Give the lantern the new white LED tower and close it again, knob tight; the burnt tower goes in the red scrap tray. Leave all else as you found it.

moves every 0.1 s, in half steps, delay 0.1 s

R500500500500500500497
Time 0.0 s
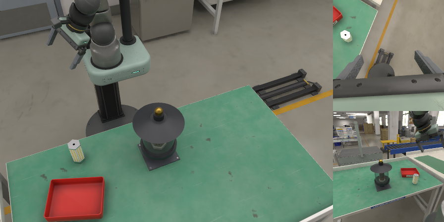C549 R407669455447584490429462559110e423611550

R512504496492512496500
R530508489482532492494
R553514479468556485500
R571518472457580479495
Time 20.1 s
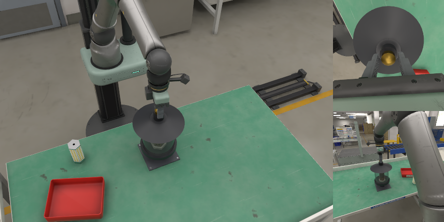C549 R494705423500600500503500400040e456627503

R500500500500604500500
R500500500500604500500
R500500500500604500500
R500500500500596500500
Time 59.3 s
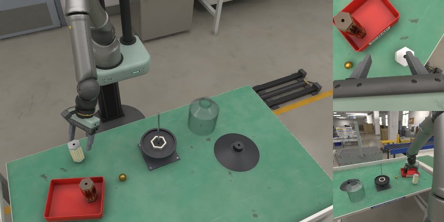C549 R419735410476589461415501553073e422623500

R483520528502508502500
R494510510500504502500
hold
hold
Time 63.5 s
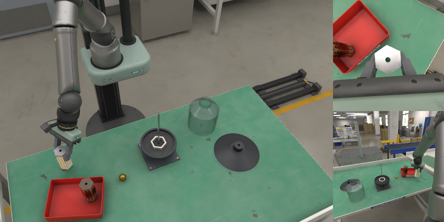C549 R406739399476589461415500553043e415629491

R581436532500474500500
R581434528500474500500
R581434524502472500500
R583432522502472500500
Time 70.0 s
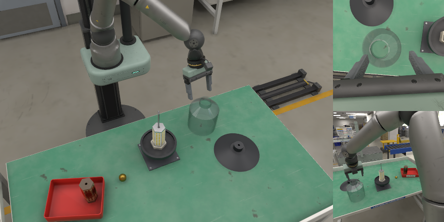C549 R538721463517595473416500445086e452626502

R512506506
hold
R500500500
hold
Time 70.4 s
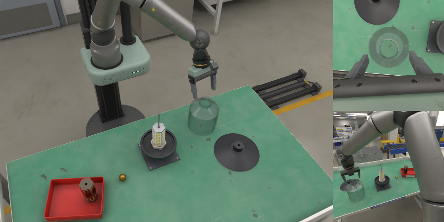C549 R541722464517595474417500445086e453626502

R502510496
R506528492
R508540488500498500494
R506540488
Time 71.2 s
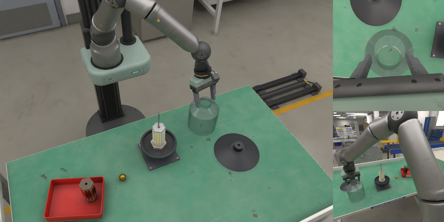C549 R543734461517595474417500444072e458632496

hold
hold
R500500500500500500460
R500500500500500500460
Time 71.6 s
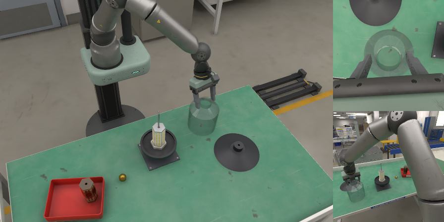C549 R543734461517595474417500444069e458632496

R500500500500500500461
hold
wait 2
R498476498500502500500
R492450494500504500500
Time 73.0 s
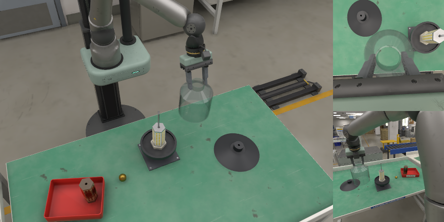C549 R529696450513595472409500459053e444621507

R459410469498514500500
R459410469500514500500
R457412465500512500500
R455416463500512500500
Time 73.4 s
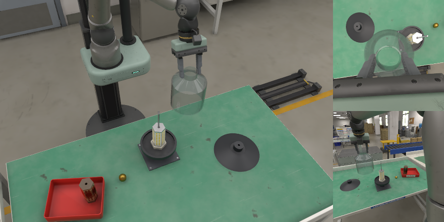C549 R520676443510595471405500468053e440619511

R447426459500514500500
R437438452498512500500
R427462444498512500500
R423486442500512500500
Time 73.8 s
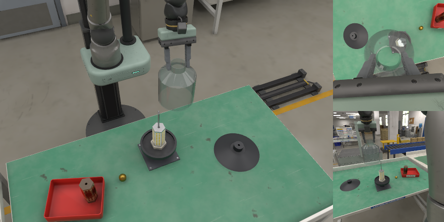C549 R505660431507595469402500478053e436618511

R435510448500512500500
R451530463500510500500
R472558481
R492580494
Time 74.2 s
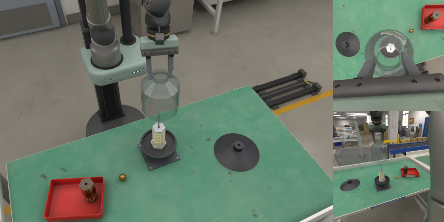C549 R494665423505595469401500485053e434619510

R500592500
R500600500
R500602500
R500600502500500500500e497510478
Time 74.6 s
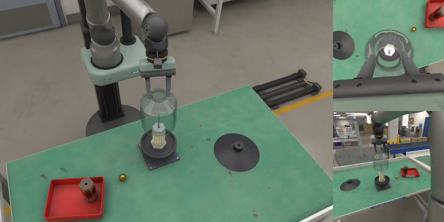C549 R494687422505595469401500485053e432619509

R500598502
R500590502
R500570502
R500548502
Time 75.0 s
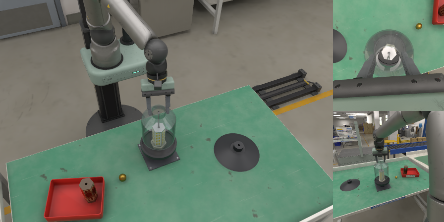C549 R494708423505595469401500485053e433621504

R500524500
hold
hold
hold
R500506500
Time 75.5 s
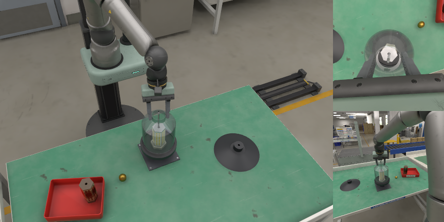C549 R494713423505595469401500485053e433623501

R500514500
R500518500
R500516500
R500514500
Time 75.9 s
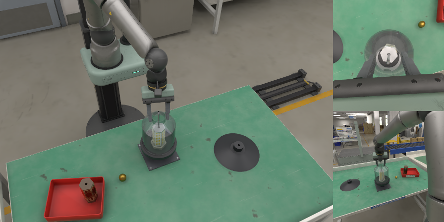C549 R494715422505595469401500485053e434623500

R500514500
hold
hold
R498500500
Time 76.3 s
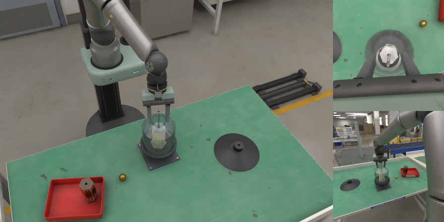C549 R494718422505595469401500485053e434624499

hold
R500502500500500500523
hold
R500500500
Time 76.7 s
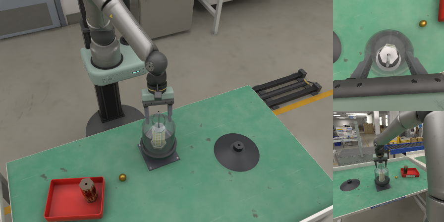C549 R494718422505595469401500485076e434624499

hold
R500496502
R500476510
R503454520500498500500
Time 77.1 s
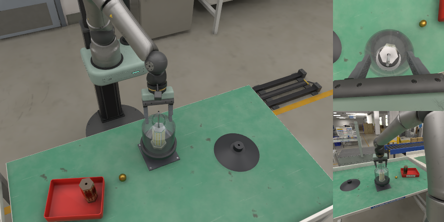C549 R494717423505595469401500485076e434624499

R525446541498494500497
R551454553498490500500
R575482550498488500500
R593510532498488500500
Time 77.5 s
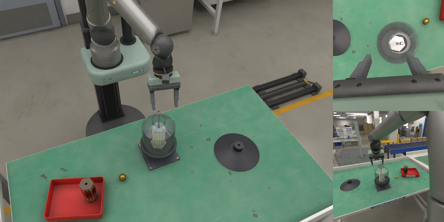C549 R504707433507594468402500478073e436620507

R600532517500488498500
R598544506500488498500
R594550496498488500500
R594554492496488500500
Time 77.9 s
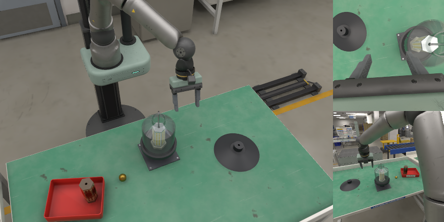C549 R523714435510594468405500470073e444625500

R592556490498488498500
R592556488498488498500
R590556486496488498500
R590558486496488498500
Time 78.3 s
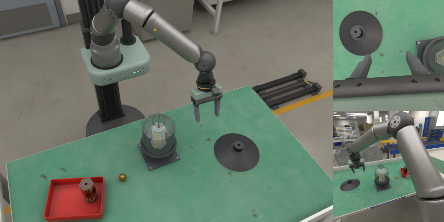C549 R544727433513594468408500462073e458637489

R588558486498488498500
R588560486498488498500
R584560488498488498500
R578560488498490498500
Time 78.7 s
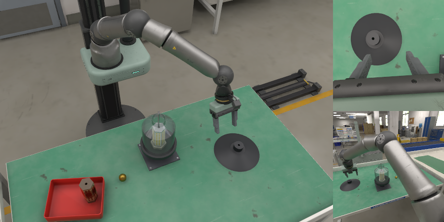C549 R564740431517593468412500453073e474653483

R560550488496492498500
R540540489496494498500
R518520492498496498500
R504506496
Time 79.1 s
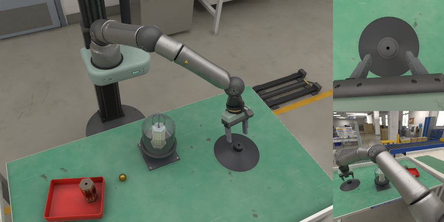C549 R576751429519593467414500448073e485668482

hold
hold
R504518492
R508536486500500500492
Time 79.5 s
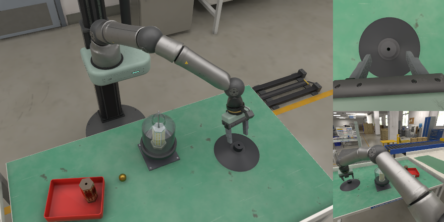C549 R576752428520592467415500448073e486670481

R508542484
R506534488500500500493
R506530490
R506526492
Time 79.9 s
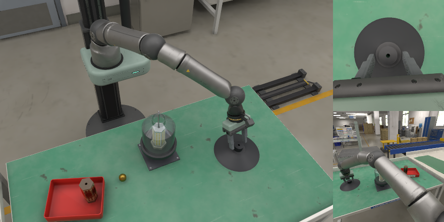C549 R578761425520593468415500448058e488677480

R504514496
R502504498
hold
R500500500500500500460
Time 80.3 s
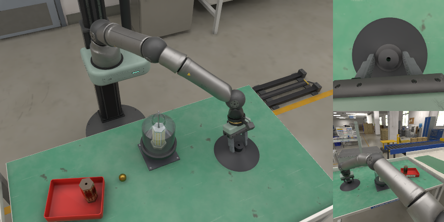C549 R578762424520592467415500448058e489679480

R500500500500500500460
R500500500500500500471
hold
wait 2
R494474500500502500500
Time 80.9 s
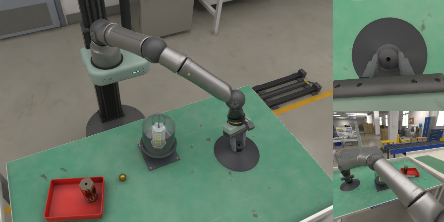C549 R578762424520593467415500448038e489679480

R482446500500504500500
R462424499500506500500
R444416499500508500500
R432412498500510500500
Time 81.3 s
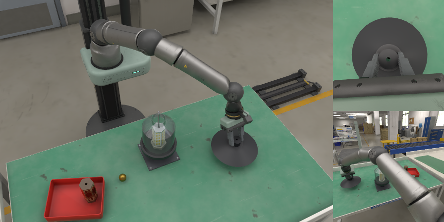C549 R572750424518593467413500451038e485671480

R430412500500510500500e438422504
R432414498500510500500
R432412498500510500500
R432412498502512500500
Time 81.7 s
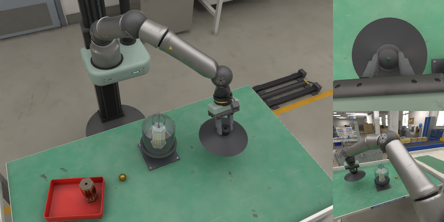C549 R557731424516592465409500458038e471653482

R434410498502512500500
R436410498500510500500
R436410498500510502500
R436410498500510502500
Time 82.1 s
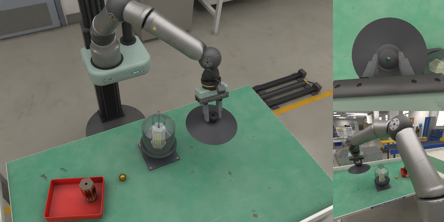C549 R541709423513593464406500467038e457636489

R434412498500510500500
R426418498500510500500
R418430498500510500500
R408452498500512500500
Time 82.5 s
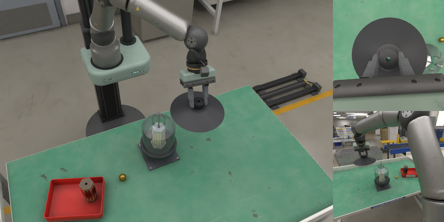C549 R527693423510593464404500473038e448629495

R398474497500512500500
R394494497500510500500
R398508499500510502500
R420526500500508502500
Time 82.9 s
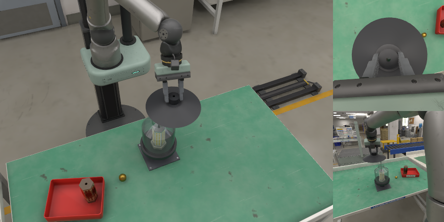C549 R504689422507592463402500481038e437621505

R448540499500506500500
R474546499
R492542500
R502526500
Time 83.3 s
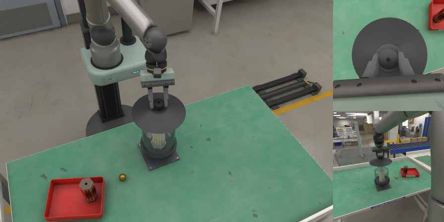C549 R494697422506592462401500485038e432619510

R502508502
hold
hold
R500504498
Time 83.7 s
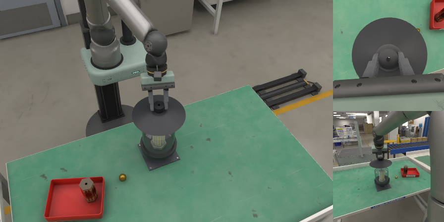C549 R494700422506592462401500485038e433619509

R500512498
R500522500
R500528500
R500532500
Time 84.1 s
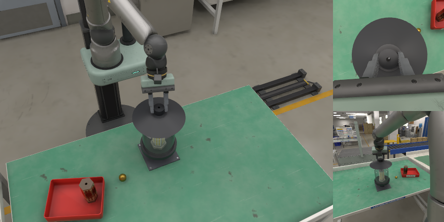C549 R494705422506592462401500485038e433620507

R500532500
R500526502
R500518502
R500508500
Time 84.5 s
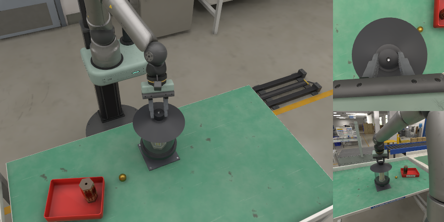C549 R494711422506592462401500485038e434621505

hold
hold
R500500500500500500524
hold
hold
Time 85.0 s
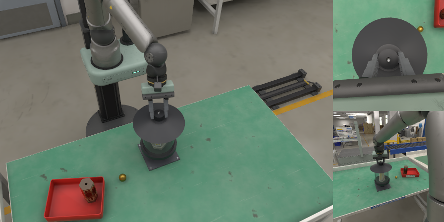C549 R494711422506592462401500485062e434621505

hold
R498490504
R496470512
R492458502504502500500
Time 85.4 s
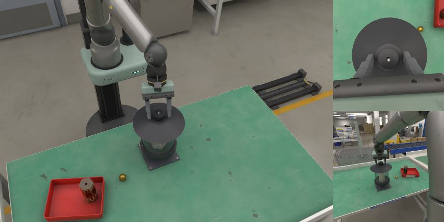C549 R494710422506592462401500485062e434621505

R485462476506504500500
R477478445510506500500
R470492423512508500500
R466510411512510500500
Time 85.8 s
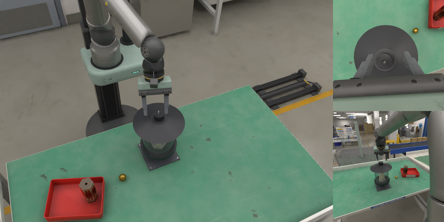C549 R491702418505594466401500488062e432621503

R462526413512510500500
R460540421512508500500
R458554431510508500500
R455566443510510500500
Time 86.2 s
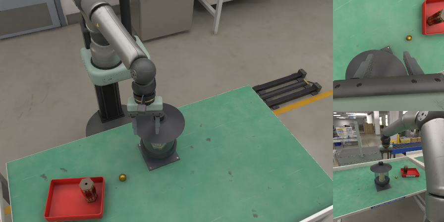C549 R483707399502597476400501495062e431632486

R455576457512510500500
R455584473512510498500
R454588485510510498500
R456590495512508500500
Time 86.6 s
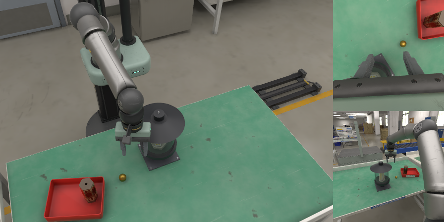C549 R473724389501599485400501502062e429644474

R460592503512508500500
R462590509512510500500
R466588513512510500500
R474578511510508500500
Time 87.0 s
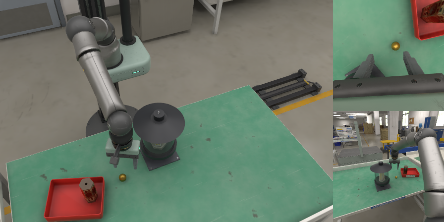C549 R463744389500600494400501510062e426652468

R482560512506506500500e486528482
R492538508504502500500
hold
R500502500
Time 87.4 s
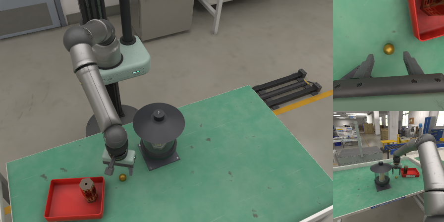C549 R459759391500600500401500514062e423659463

hold
hold
R500518500
R500534500500500500492
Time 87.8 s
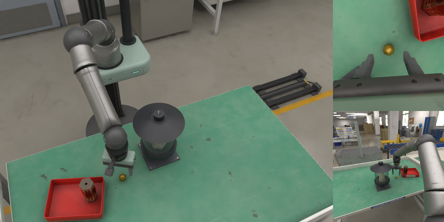C549 R459759391500600500401500514062e423659463

R500540500
R500534500500500500485
R500530500
R500524498
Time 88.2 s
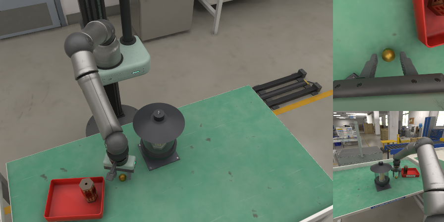C549 R459767391500600500401500514047e423663461

R500514500
hold
hold
R500500500500500500460
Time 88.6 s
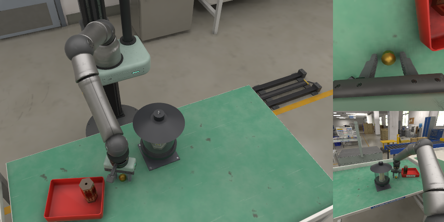C549 R459770391500600500401500514047e424665460

R500500500500500500460
R500500500500500500460
R500500500500500500490
R500500500500500500490
R500500500500500500490
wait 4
R502474498500498500500
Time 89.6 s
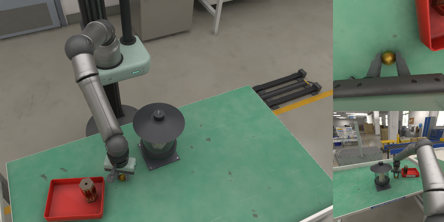C549 R459770391500600500401500514028e424665460

R504446496500494500500
R506422494500486500500
R510408492500478500500
R516398494500476500500
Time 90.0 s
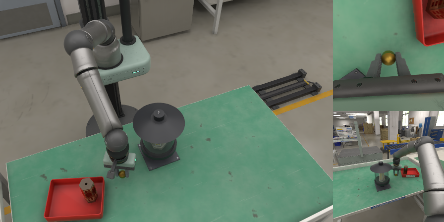C549 R460757390500600500400500506028e423658464

R518396496500476500500
R520398501500476500500
R524400507500476500500
R528402517500476500500
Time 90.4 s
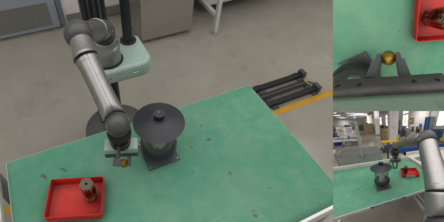C549 R464737390500600500401500489028e424653467

R533406525500476500500
R537412537500476500500
R543422547502476500500
R547432559502476500500
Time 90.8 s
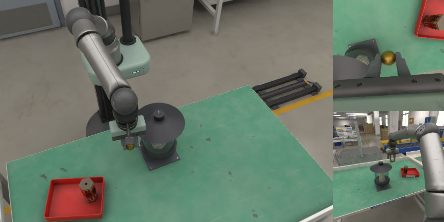C549 R471715395500600499404500471028e426645474

R552442565500476500500
R556450571500476500500
R558460573500476500500
R558472569500478500500
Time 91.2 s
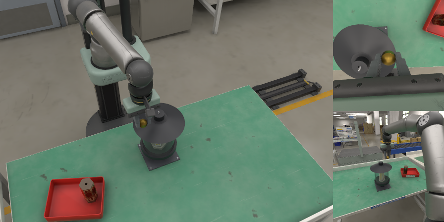C549 R482702410500600500412500453028e429636482

R553484559502480500500
R535508539502486500500
R518524518500492500500
R506518506
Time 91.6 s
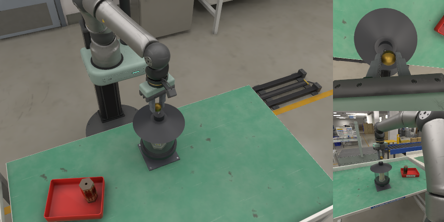C549 R493699422500600500419500441028e431631488

hold
R500500500
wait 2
R500506500
R500512500
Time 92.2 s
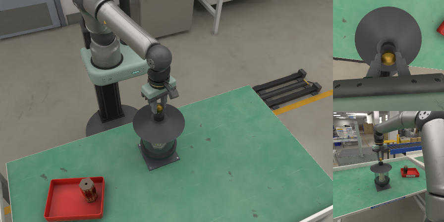C549 R494701423500600500420500440028e431631488

R500514500
R500512500500508500500
R500508500500544500500
R500502500500582500500
